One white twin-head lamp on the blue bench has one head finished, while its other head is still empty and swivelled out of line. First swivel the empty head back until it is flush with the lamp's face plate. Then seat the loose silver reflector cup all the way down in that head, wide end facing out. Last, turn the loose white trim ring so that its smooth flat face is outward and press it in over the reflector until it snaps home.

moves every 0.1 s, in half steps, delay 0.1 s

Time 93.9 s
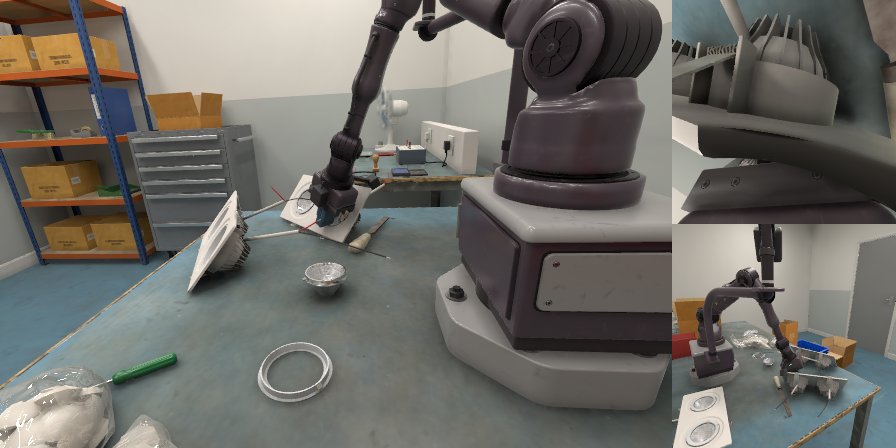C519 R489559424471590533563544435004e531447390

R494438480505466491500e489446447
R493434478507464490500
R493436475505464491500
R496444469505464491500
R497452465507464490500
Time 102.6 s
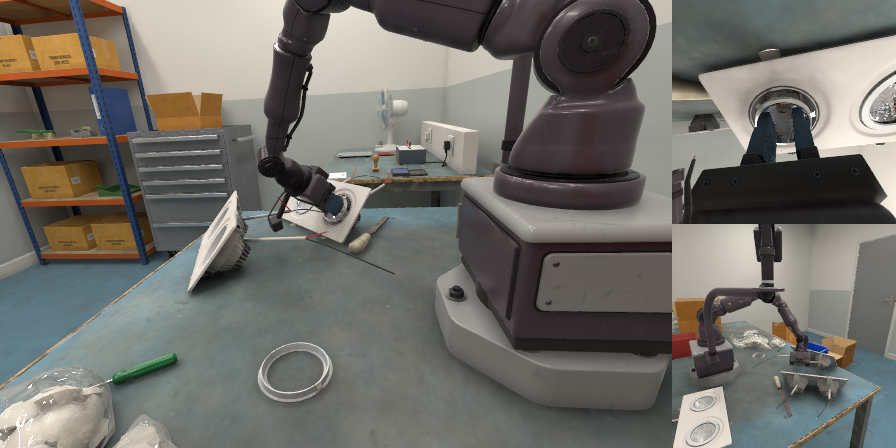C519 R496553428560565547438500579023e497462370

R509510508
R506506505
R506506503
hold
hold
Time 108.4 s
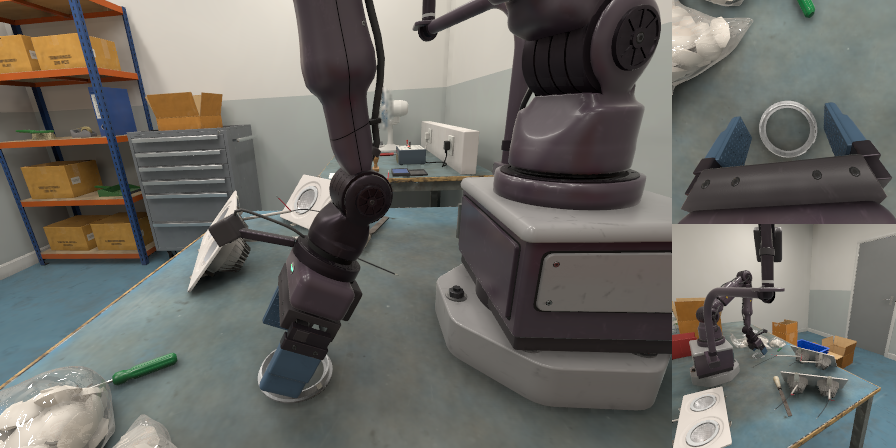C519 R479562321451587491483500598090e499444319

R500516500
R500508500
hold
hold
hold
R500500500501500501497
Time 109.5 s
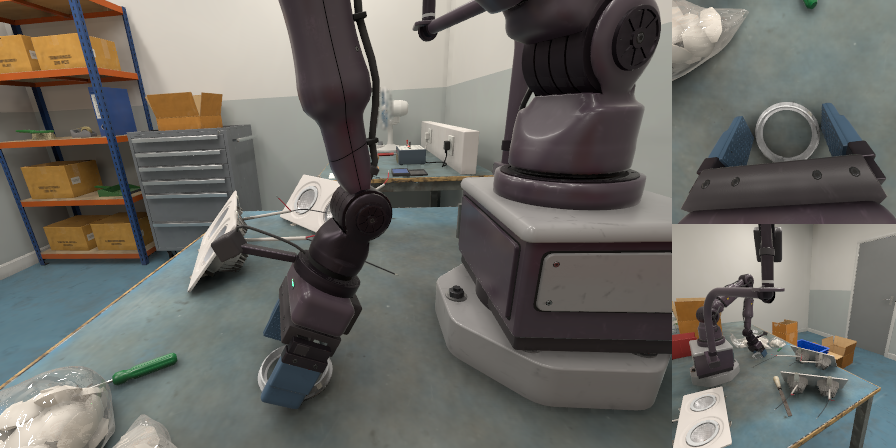C519 R479565321451587491482500598082e496449318

R500500500500500500497
hold
R500500500500500500497
hold
R500500500500500500497
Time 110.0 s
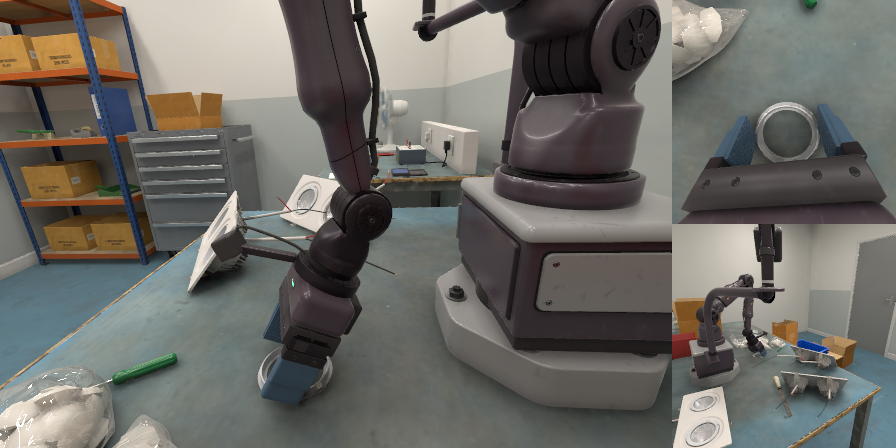C519 R479565321451587491482500598075e496449318

hold
R500500500500500500497
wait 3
R501492501502500483500
R504486501504500469500
R506482503507500463500
R507486501508500461500
R507488501507500460500
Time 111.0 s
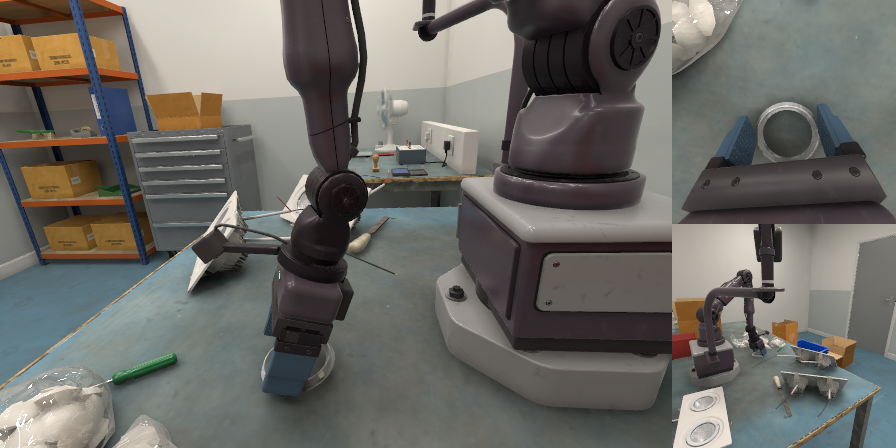C519 R480563321471595495482500598075e501441322

R507488501507500460500
R509490502507500460500
R509492502508500461500
R510494501508500461500
R510496501507500460500
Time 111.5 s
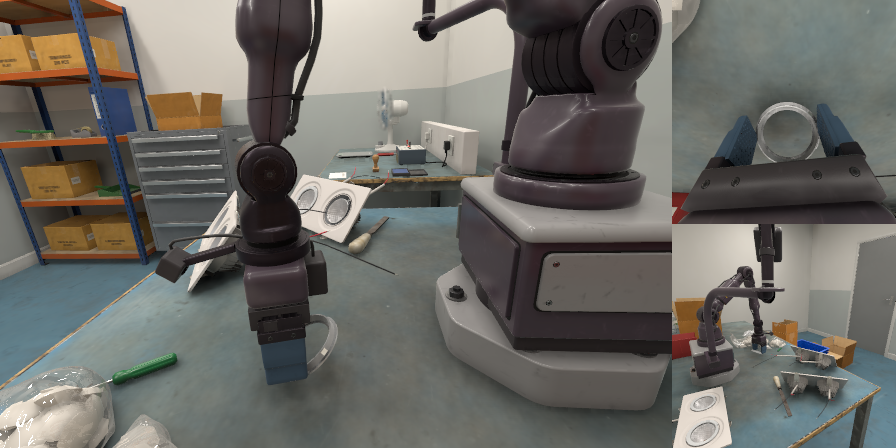C519 R481560321503600501482500598075e501440327

R511498502507500460500
R511498502507500460500
R511498502507500460500
R511500502507500463500
R513502501507500463500
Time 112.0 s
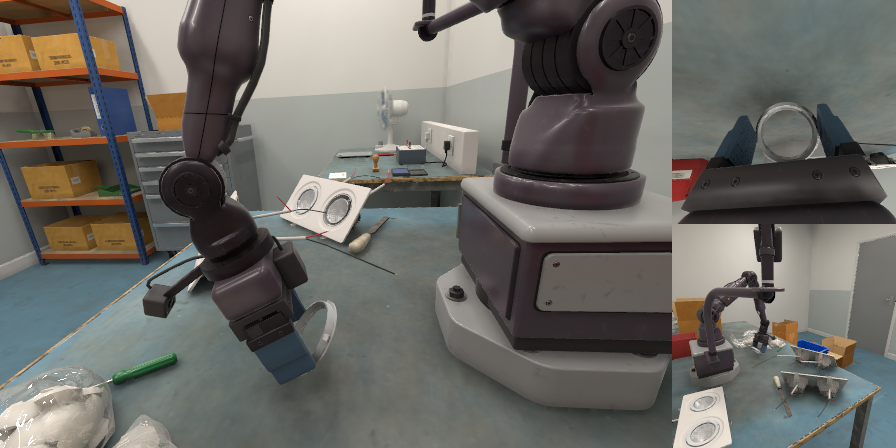C519 R484559322541591507482500598075e494448328

R513502501507500460500
R511504502507500460500
R513506504508500461500
R514508502508500461500
R514510502507500463500
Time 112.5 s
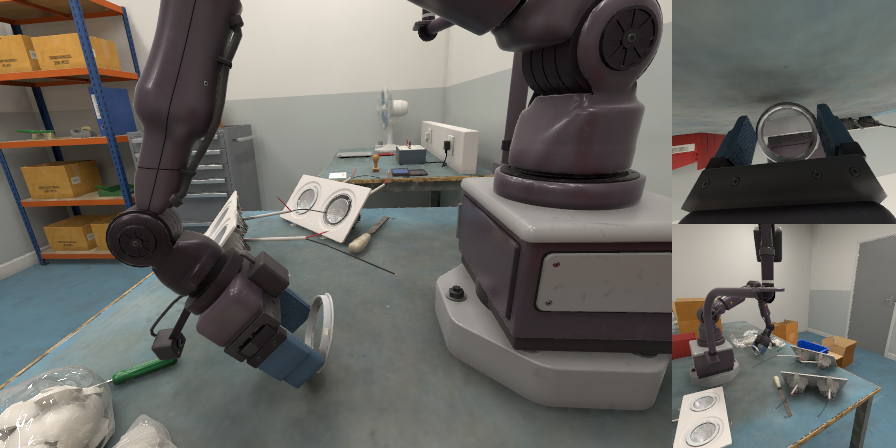C519 R488560323570570513482500598075e487462327

R514512502506500462500
R511512502506500464500
R500510500
R486506498500500500500
R479504497498500514500
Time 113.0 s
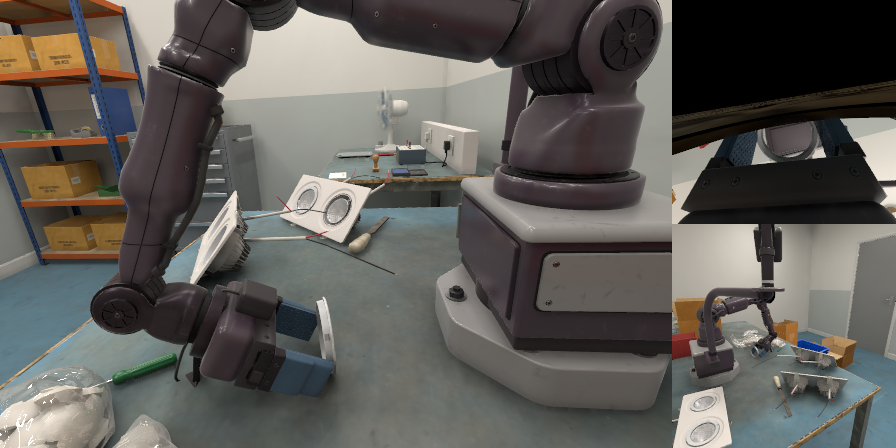C519 R490563323586548515482500598075e484474326

R476504497498500520500
R476504497497500521500
R477506495495500523500
R479506497494500527500
R479506497495500528497
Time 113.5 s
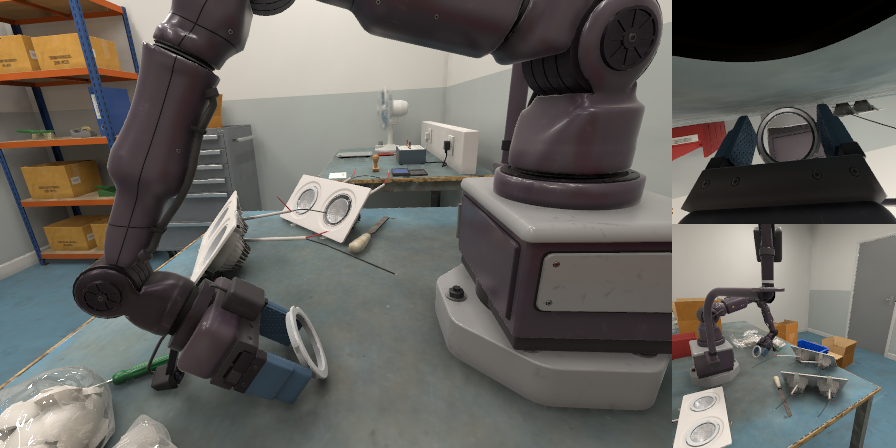C519 R483564322576564513483500598074e485468326

R486504498496500519500
R496502499
hold
hold
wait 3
R500498500500500500520
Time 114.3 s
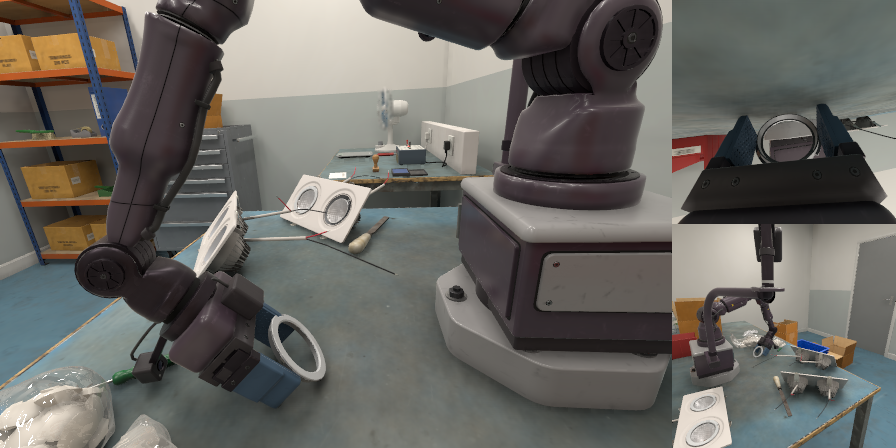C519 R481565321568572512482500598074e486466327

hold
R499496499499500510500
R497496500495500523500
R496496499493502531500
R493494499491502536500
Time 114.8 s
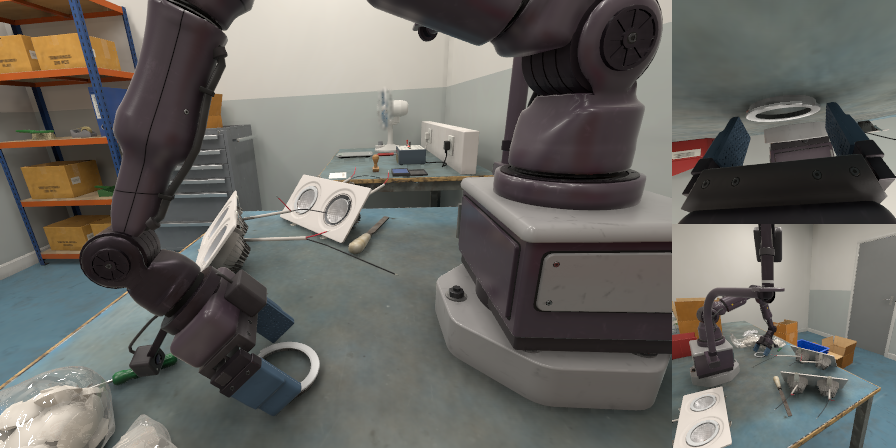C519 R481564321562577511482500598094e487462327

R494494497493500537500
R496494499493500537500
R497494500493500537500
R497492500493500537500
R499492499494500538500
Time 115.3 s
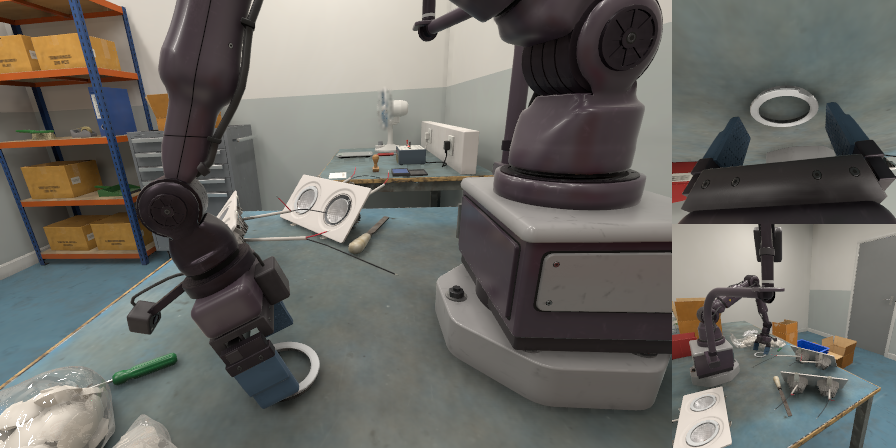C519 R479563321530595504483501599094e495447329

R500492500494500538500
R501494501496500531500
R500496500497500521500
R500498500498500514500
R499498501499500507500
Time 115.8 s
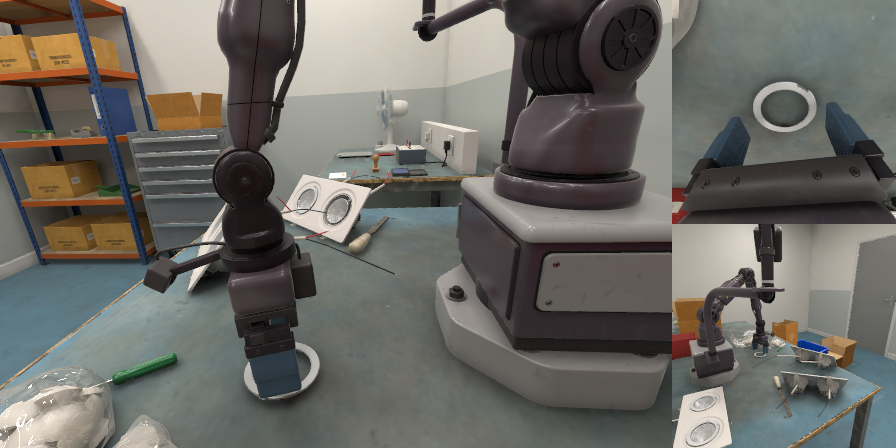C519 R479561321504600500483500598094e500441327

R500500500500500503500
R500500500
hold
hold
hold
R501502501500500500460
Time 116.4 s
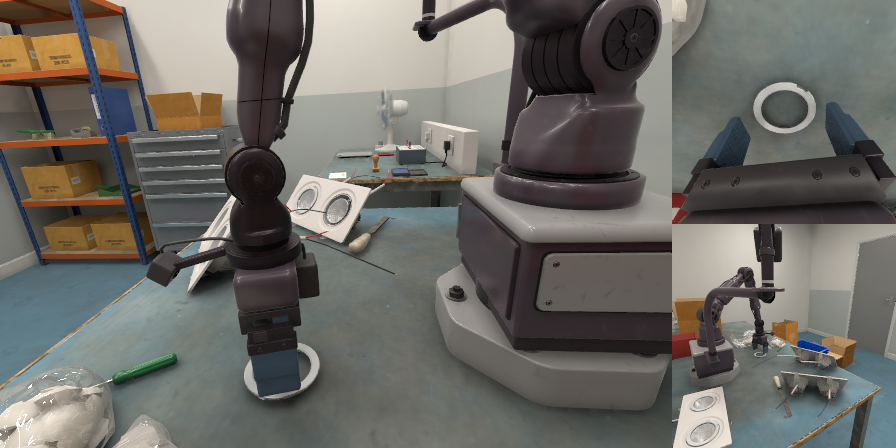C519 R479561321500600500483500598094e501440327

R504506501500500500460
R504510501500500500460
R503512503500500500460
R501516501
R500516500
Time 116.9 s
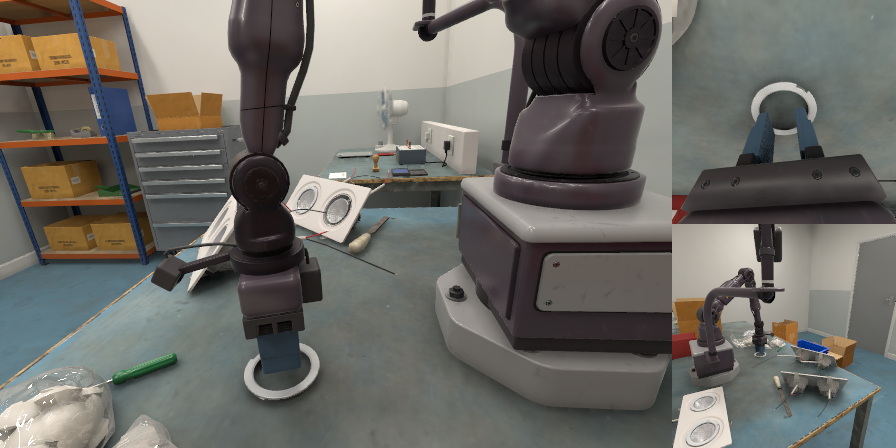C519 R480563322500600500483500599017e499442326

R500516500
R500512500
R500508500
R500506500
hold
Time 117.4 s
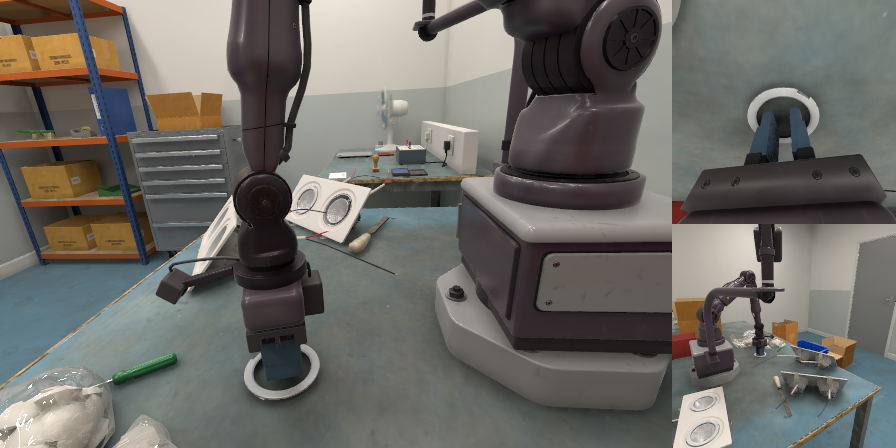C519 R480566321500600500483500598017e497445326

hold
hold
R500500500500500500517
hold
hold
hold
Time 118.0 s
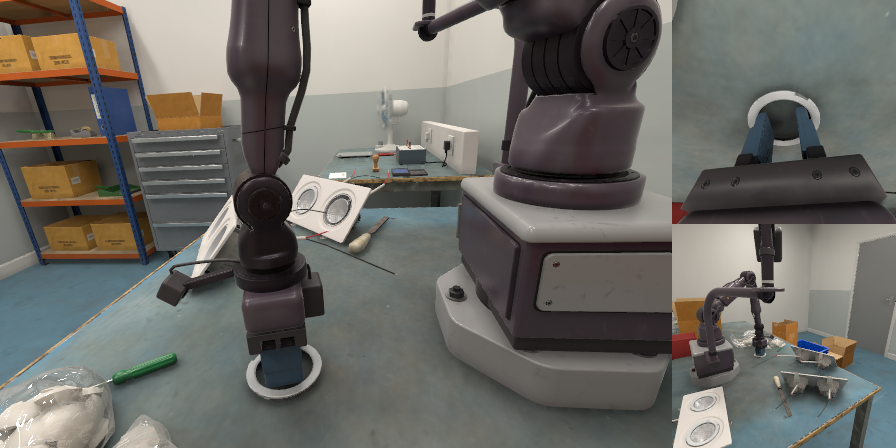C519 R480567322500600500483500598032e497445326

hold
hold
R500468500
R500434503
R501410514504496493500
R505400527506490484500
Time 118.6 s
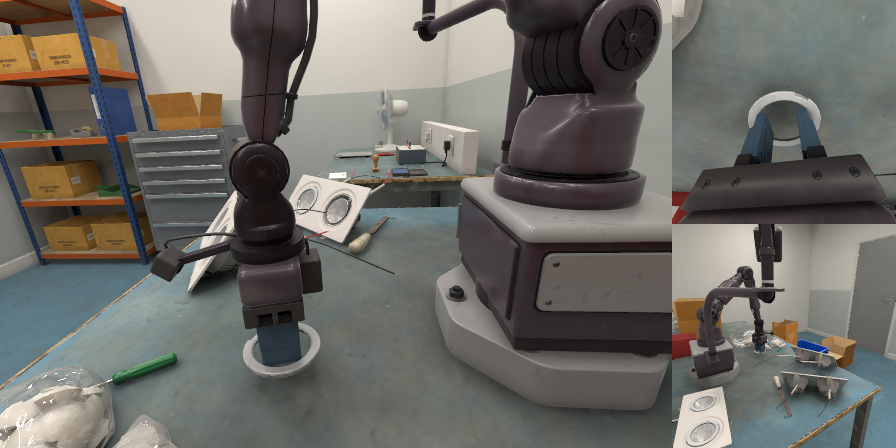C519 R480558322501600500482500598032e501439327

R506396538508488480500
R506402549509488478500
R505418568510486477500
R505440589512486475500
R504466605512486475500
